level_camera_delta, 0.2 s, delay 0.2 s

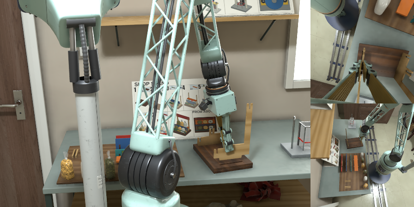R 273 641 1413, 20 98 6, -25 -1 97, 5. Base. Camera 743, -1 31 95, 100 3 0

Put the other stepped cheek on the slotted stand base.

R503508499500501498495 B500500500
